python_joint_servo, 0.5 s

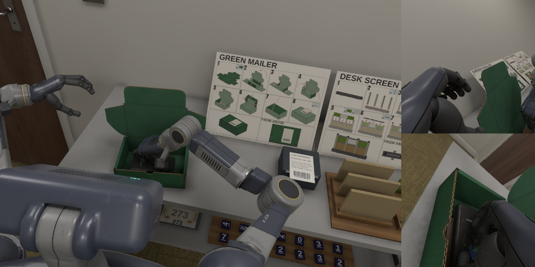R joints 26 82 -75 84 84 -66 -16, 534 2 784, 10 -3 -99, 35 94 1, 27, tips 17 19 107, 16 78 107, 6 44 73, -10 40 63, -21 38 57. L joints 31 66 -9 65 94 -89 -31, 587 204 985, 15 -76 -63, -51 49 -71, 62, tips 15 -8 124, 21 -85 125, 4 -85 125, -12 -87 122, -28 -88 109. Torso joints 341. Base. Camera -142 -133 1568, 73 -1 -68, 4 -100 6
right.servo_j([0.445, 1.437, -1.306, 1.464, 1.467, -1.159, -0.275])
right.gripper.move(0.027)
right.move_thumb(0.017, 0.019, 0.107)
right.move_index(0.016, 0.078, 0.107)
right.move_middle(0.006, 0.044, 0.073)
right.move_ring(-0.010, 0.040, 0.063)
right.move_little(-0.021, 0.038, 0.057)
left.servo_j([0.546, 1.153, -0.155, 1.143, 1.646, -1.558, -0.541])
left.gripper.move(0.062)
left.move_thumb(0.015, -0.008, 0.124)
left.move_index(0.021, -0.085, 0.125)
left.move_middle(0.004, -0.085, 0.125)
left.move_ring(-0.012, -0.087, 0.122)
left.move_little(-0.028, -0.088, 0.109)
torso.move(0.341)
base.move(0.000, 0.000, 0.000)

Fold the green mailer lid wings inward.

right.servo_j([0.431, 1.585, -1.208, 1.451, 1.577, -1.273, -0.231])
right.gripper.move(0.025)
right.move_thumb(0.016, 0.019, 0.107)
right.move_index(0.016, 0.074, 0.108)
right.move_middle(0.006, 0.044, 0.074)
right.move_ring(-0.010, 0.040, 0.066)
right.move_little(-0.021, 0.039, 0.059)
left.servo_j([0.545, 1.163, -0.154, 1.140, 1.647, -1.559, -0.535])
left.move_ring(-0.012, -0.086, 0.122)
left.move_little(-0.028, -0.089, 0.109)
torso.move(0.337)
